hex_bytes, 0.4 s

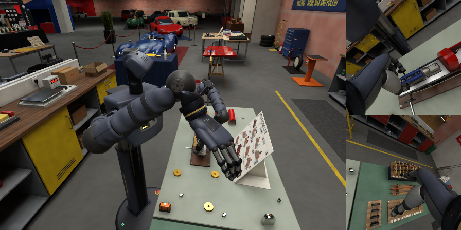R 104 364 390, 0 100 0, 76 0 -65, 96, tips 15 -12 123, 21 106 124, 4 106 125, -13 107 122, -28 104 102. L 172 757 1017, -4 100 7, 99 5 -15, 22, tips 16 -21 124, 15 -73 125, 7 -44 67, -10 -41 59, -22 -40 53. Base. Camera 892, -1 49 87, 100 3 0

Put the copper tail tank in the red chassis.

8008008008008008000008008008008008008008008008008008008008008008008157F46D0800800800C007FF81380680080080080180A8348018018167FF80581F800800800
